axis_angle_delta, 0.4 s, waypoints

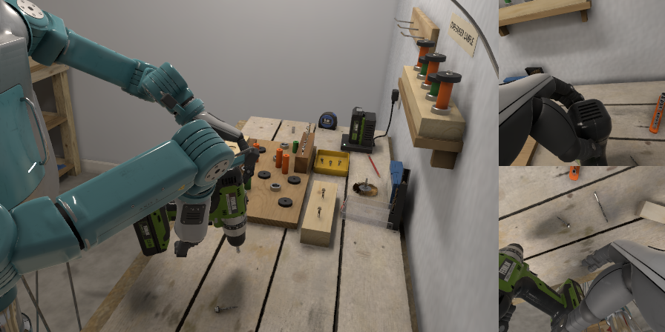R 446 2 227, -37 84 -40, 2 -43 -90, 96, tips 15 -12 123, 21 106 124, 4 106 125. L 501 114 243, 19 -46 -87, -94 -35 -1, 52, tips 11 -12 124, 24 -78 125, 6 -81 125. Base. Camera 623 -650 648, -9 89 -44, 99 12 3

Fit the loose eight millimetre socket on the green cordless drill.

right position: -0.1 0.9 -0.2; rotation: 0.32 -0.67 -0.67 0.2
left position: -0.1 -0.5 0.5; rotation: -0.04 1.00 -0.03 1.4; gripper: 3.6; thumb: 1.8 -5.9 -2.8; index: -0.3 3.6 -1.3; middle: -0.2 2.2 -0.6
